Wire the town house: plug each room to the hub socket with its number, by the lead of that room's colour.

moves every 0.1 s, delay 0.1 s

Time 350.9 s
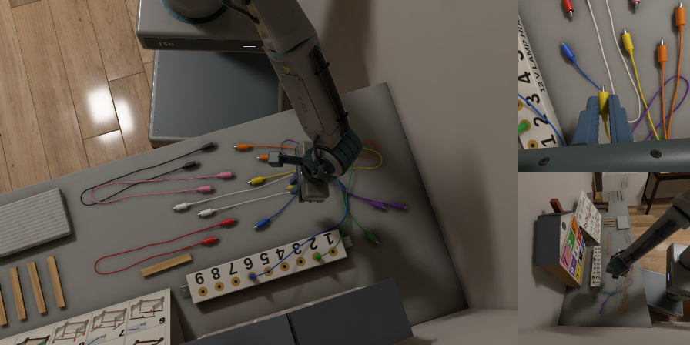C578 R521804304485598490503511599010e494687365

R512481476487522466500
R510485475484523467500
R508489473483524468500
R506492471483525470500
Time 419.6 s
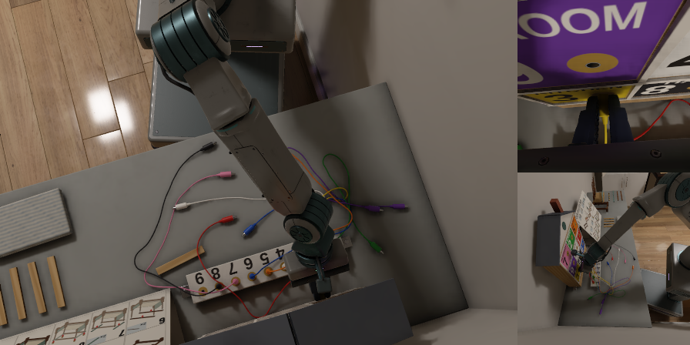C578 R532801252517582445404500471011e477704342

hold
hold
R499500503501500501510
R499500502
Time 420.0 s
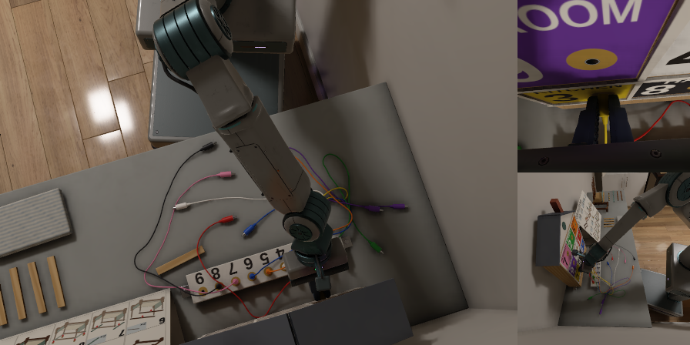C578 R532801252517582445404500471012e477703342

hold
hold
hold
R500500500
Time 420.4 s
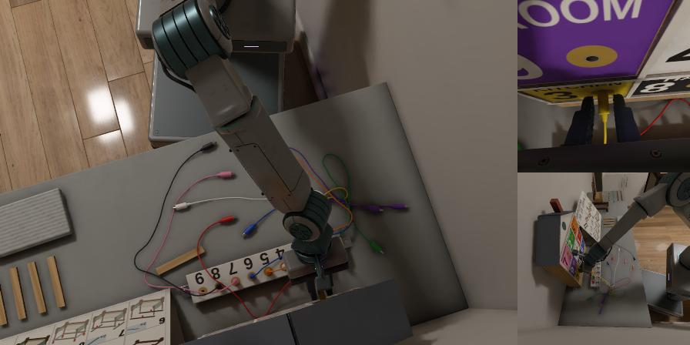C578 R532801252516582446404500471021e477704342

Re496502498
Re492504496
R499499501e490503496
R499496503e493499500
R498492506e495494505
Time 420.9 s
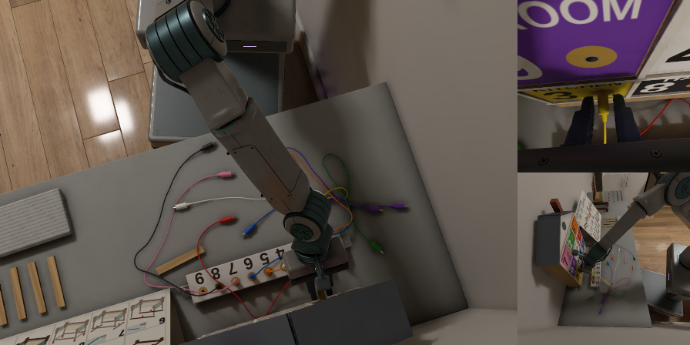C578 R531801252516582446404500471021e474704341

R498486510499499500500e495488509
R497481514498497500500e492482514
R498477520497492499500e489477520
R501475526495485498500e486474524
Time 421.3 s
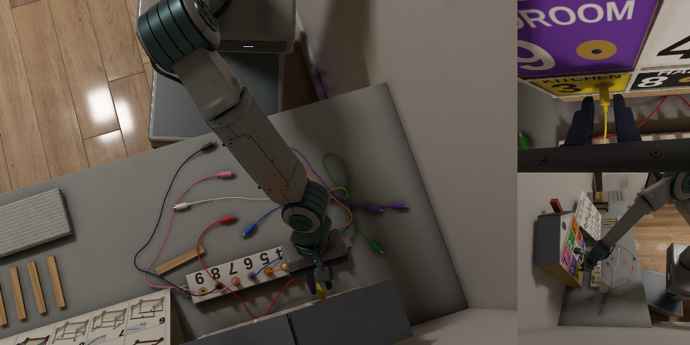C578 R531794258520581444406500466021e471698347

R506477532491477498500e485473527
R511482536490471497500e485477525
R518491541491466496500
R522496539492466497500e488493509
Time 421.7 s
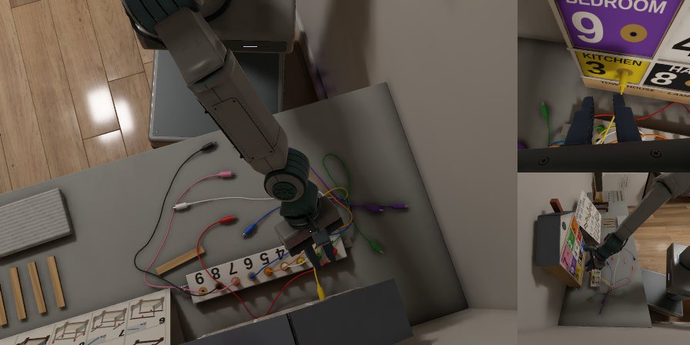C578 R534786270540574445421497439021e465689357

R522503534495471498500e508494507
R523508533499476500500
R522512531501479501500
R524518529503478504500
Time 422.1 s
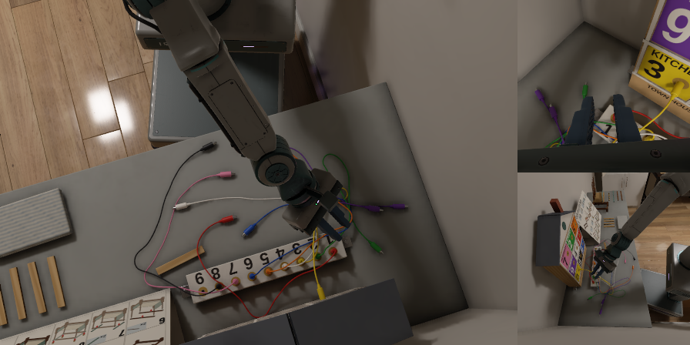C578 R544788286561570463453495412021e468687358

R529526532505477508500
R531532529506480510500
R526533523506485509500
R519531514505490507500
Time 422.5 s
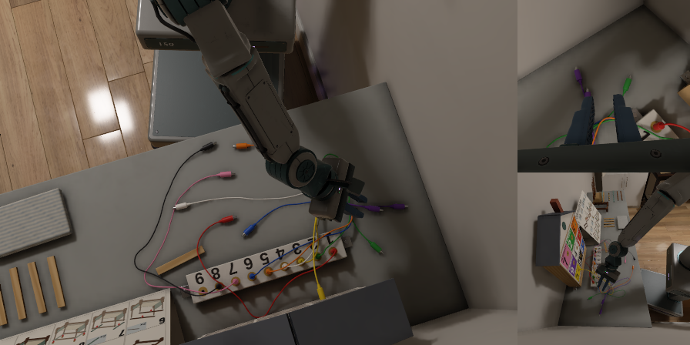C578 R555798296561578484478498403021e482691355

R515526509503494505500
R509518504501497503500
R504511501
R501505499
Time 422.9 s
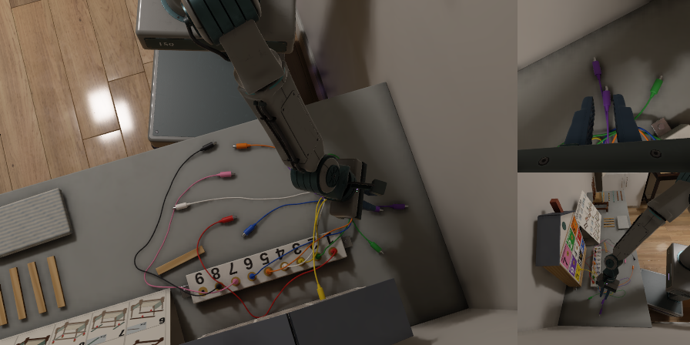C578 R560808299557582492486500401021e489696352

hold
hold
hold
R501504500500500501500
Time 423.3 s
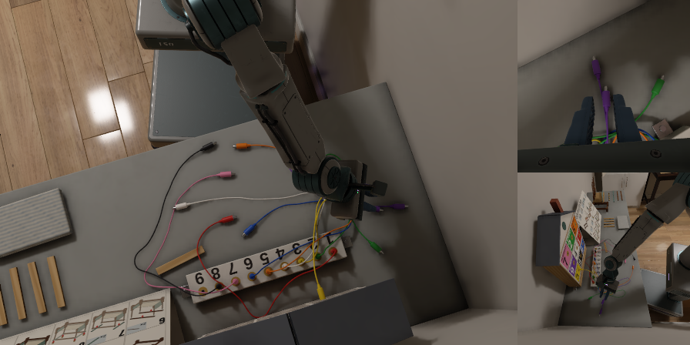C578 R560809299557582492486500401021e488697351

R502510500500501502500
R504519499501501504500
R505525499501501506500e524513498
R506527499501501507500
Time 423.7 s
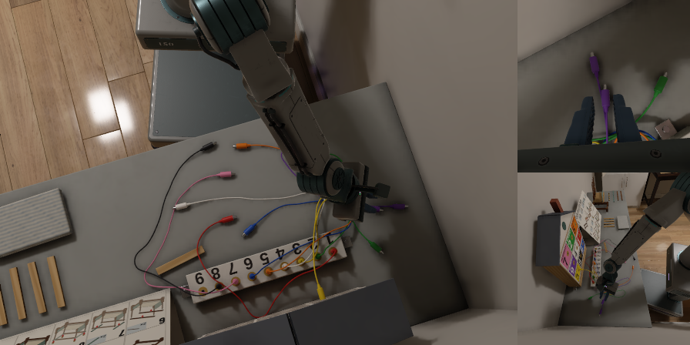C578 R562817299551586492485500401021e494700350

R506525499500501506500
R503520498500501503500
R501515499
R501509500
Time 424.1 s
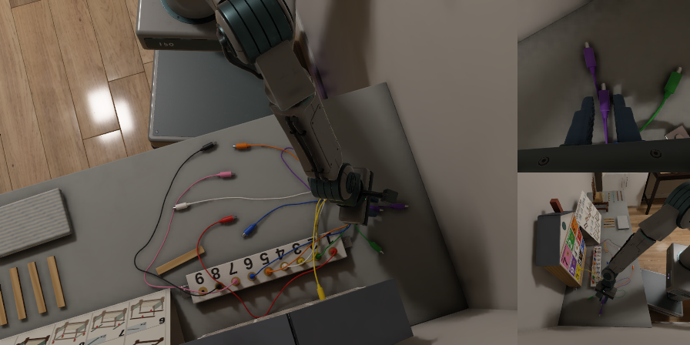C578 R563825298548588492484500401021e500705348

R501505500500500501500
hold
hold
hold
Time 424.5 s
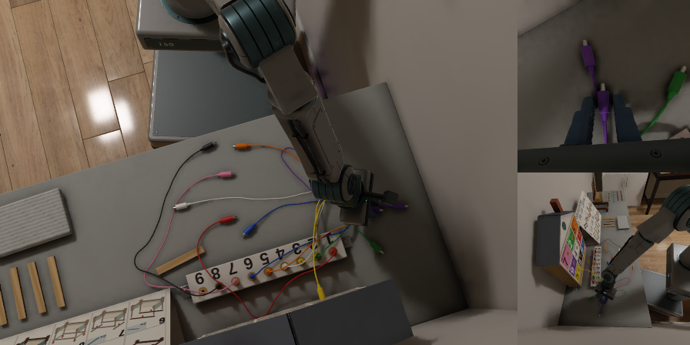C578 R563826298547588492484500401021e501706348

R500500500500500500480
hold
hold
hold
hold
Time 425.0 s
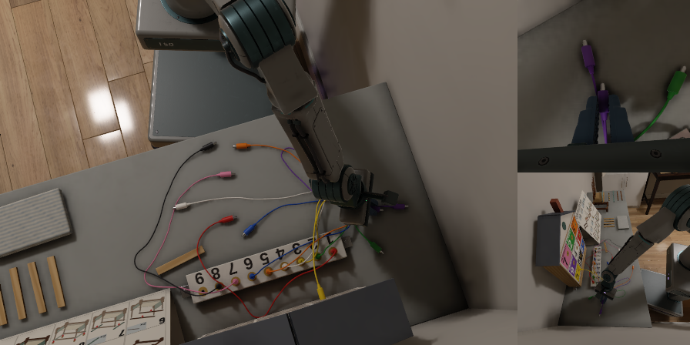C578 R564826298547588492484500401011e501706348

hold
R500496500
R500490500
R500482500
R499478501
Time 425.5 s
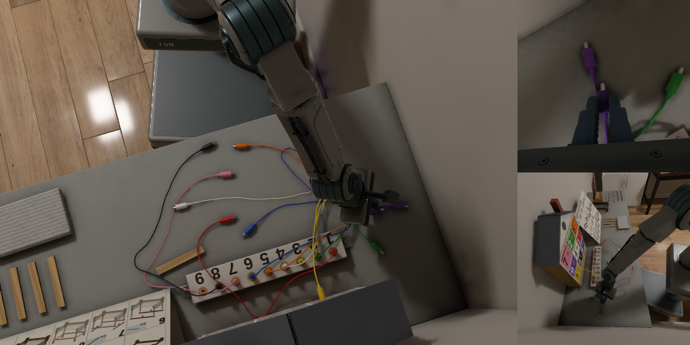C578 R564822298547588492484500401011e501704349

R500480500
R500486500
R500492500
hold
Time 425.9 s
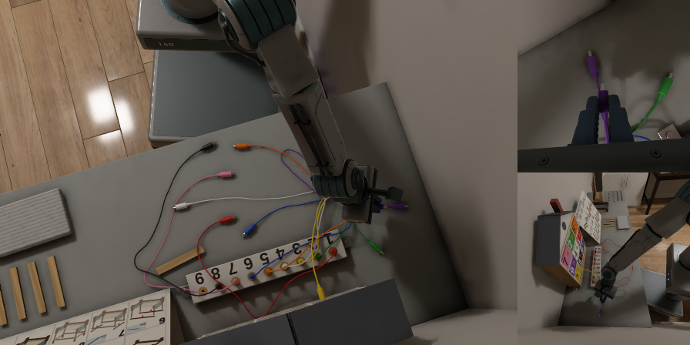C578 R564816298547588492484500401011e501700353

hold
hold
R501494498500503500500
R500486495500507500500
R496474490501512499500
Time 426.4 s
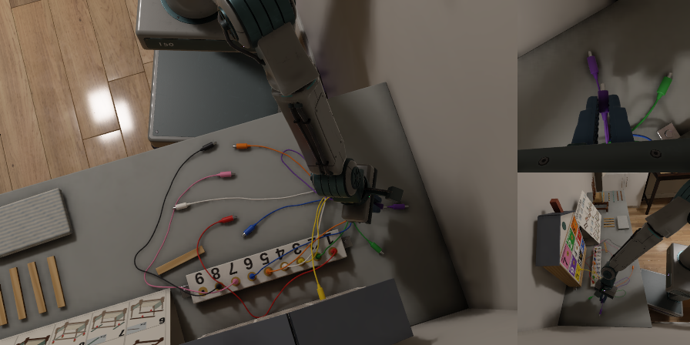C578 R563813297546588490479500402011e501699355

R491466486502517499500e503482521
R481459478504524498500e502480524
R473456474506530498500
R462457469505534498500
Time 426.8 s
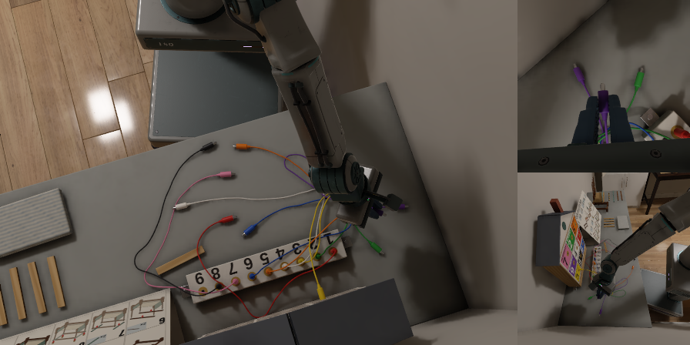C578 R556798289543588480449506414011e502691363

R456461467502536499500
R452467465497537500500
R453472463494536501500
R460477462492530501500
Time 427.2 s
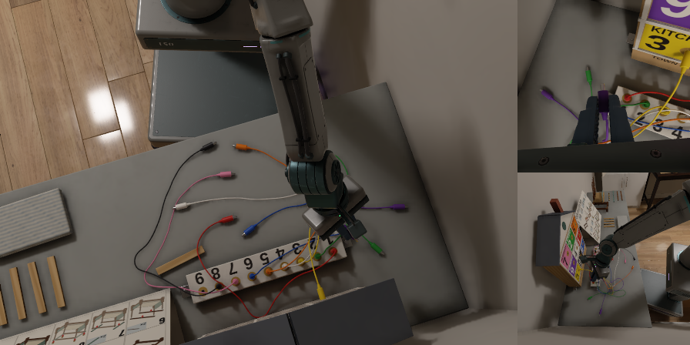C578 R537784275529587460414505450011e502686372

R471483463492522501500
R484490467494514501500
R494495472496508501500
R500499481
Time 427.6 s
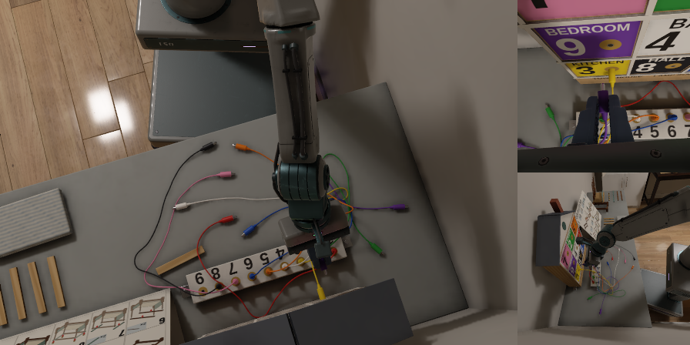C578 R529779263517583448405501470011e508690370

R502500488
R501499494e505505497
R501500498
hold
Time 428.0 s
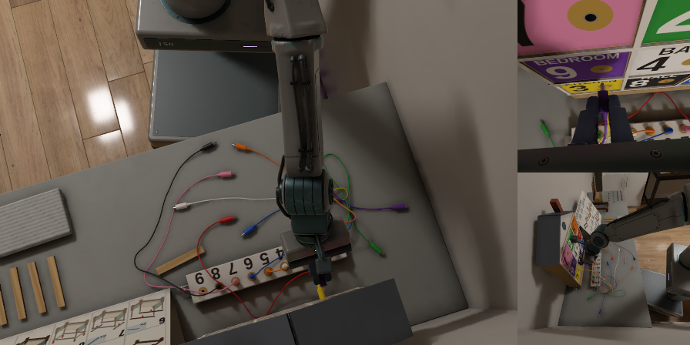C578 R530779258516583446404500471011e510692369

hold
hold
R500500497
R501500494
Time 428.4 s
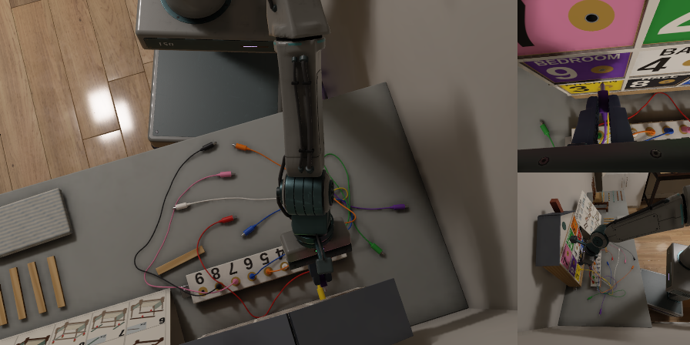C578 R530779258516583446404500471011e510692368

R502500492
R503500491
R503500489
R503500488
